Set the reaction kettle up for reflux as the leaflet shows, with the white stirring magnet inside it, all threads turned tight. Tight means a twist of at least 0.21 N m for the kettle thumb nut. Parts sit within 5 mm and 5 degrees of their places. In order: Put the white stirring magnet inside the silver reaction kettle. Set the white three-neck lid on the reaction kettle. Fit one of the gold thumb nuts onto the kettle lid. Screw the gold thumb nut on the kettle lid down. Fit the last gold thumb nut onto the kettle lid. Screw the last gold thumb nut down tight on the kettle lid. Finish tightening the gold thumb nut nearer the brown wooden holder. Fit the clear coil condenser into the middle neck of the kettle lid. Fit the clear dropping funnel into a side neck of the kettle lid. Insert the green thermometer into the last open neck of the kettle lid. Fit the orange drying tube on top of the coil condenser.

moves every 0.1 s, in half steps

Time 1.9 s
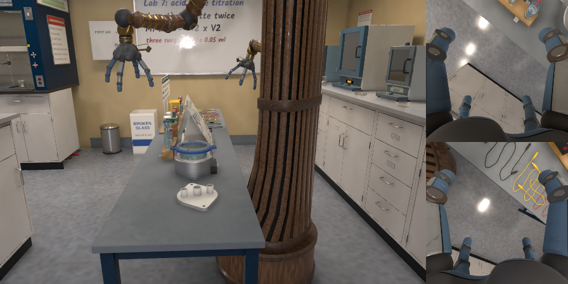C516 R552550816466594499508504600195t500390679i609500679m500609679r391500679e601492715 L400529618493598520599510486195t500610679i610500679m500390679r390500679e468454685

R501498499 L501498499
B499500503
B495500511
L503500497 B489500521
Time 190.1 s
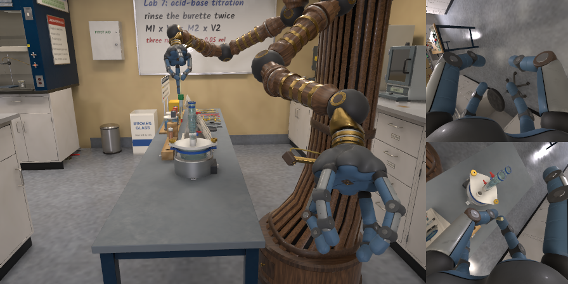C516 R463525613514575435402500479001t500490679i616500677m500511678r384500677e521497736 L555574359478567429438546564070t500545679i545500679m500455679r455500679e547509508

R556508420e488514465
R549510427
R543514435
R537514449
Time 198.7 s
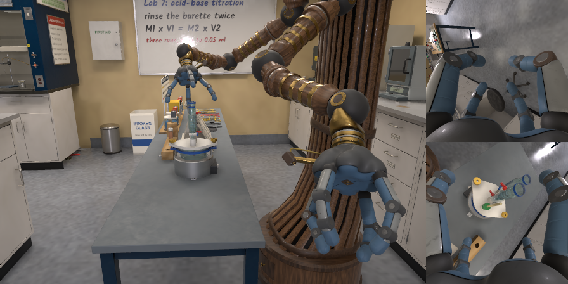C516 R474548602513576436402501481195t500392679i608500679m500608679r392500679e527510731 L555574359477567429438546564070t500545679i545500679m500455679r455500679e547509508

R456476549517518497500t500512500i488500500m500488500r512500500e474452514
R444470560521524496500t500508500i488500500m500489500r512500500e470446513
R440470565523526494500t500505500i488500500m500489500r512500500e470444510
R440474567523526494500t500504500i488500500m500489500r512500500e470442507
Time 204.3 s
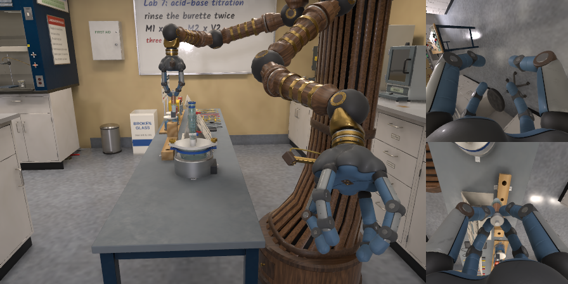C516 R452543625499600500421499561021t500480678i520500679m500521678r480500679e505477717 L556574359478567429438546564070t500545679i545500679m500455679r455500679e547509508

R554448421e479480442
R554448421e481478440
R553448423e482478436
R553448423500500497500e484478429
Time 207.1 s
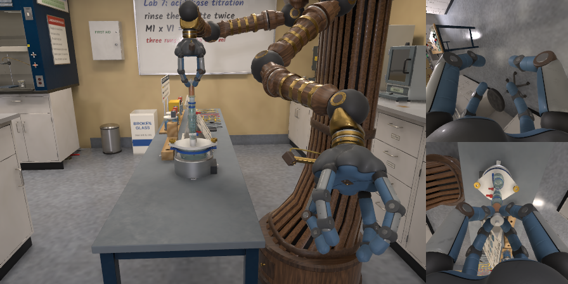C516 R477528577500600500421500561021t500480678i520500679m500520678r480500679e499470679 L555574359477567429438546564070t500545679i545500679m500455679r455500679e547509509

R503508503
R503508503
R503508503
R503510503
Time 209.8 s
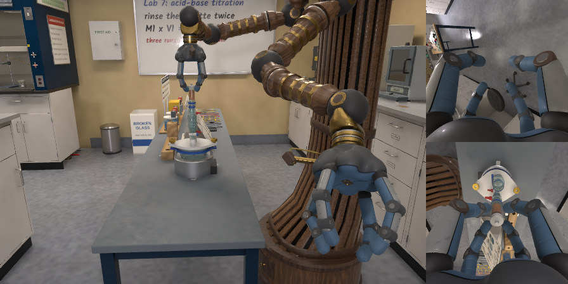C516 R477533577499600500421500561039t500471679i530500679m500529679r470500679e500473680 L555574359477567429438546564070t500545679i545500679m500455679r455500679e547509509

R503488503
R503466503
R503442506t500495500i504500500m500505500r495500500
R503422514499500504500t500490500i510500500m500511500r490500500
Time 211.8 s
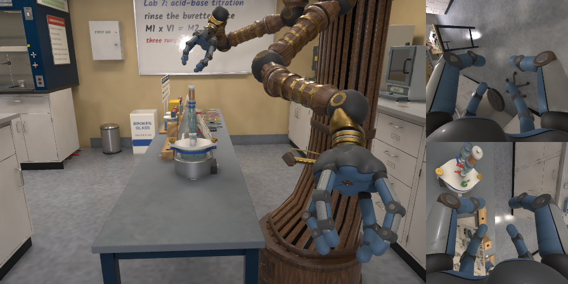C516 R476509617451579463425484565070t500455679i545500679m500545679r456500679e519482743 L555575359478567429438546564070t500545679i545500679m500455679r455500679e547509508

hold
hold
hold
hold
hold
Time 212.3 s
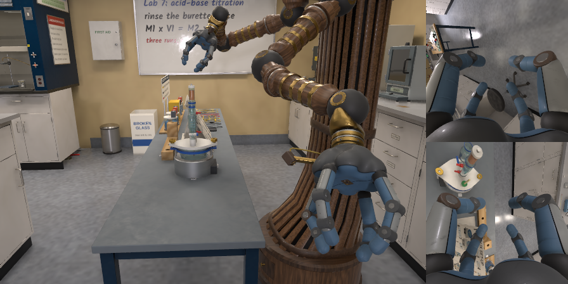C516 R476509618451579463425484565070t500455679i545500679m500545679r456500679e519482743 L555574359477567429438546564070t500545679i545500679m500455679r455500679e547509508

hold
hold
hold
hold
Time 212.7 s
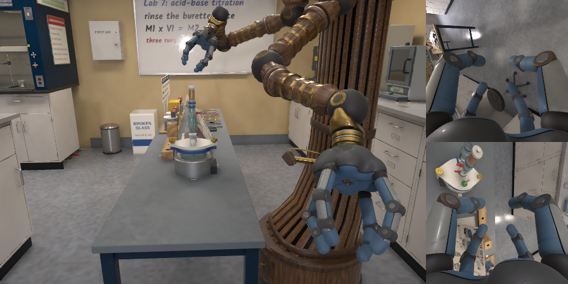C516 R476509618451579463425484565070t500455679i545500679m500545679r456500679e519482743 L555574359477567429438546564070t500545679i545500679m500455679r455500679e547509508

hold
hold
hold
hold
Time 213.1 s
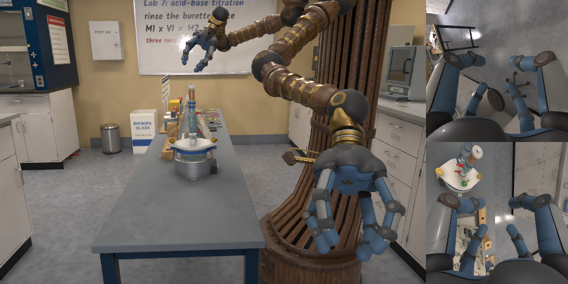C516 R476509618451579463425484565070t500455679i545500679m500545679r456500679e519482743 L555574359477567429438546564070t500545679i545500679m500455679r455500679e547509508

done
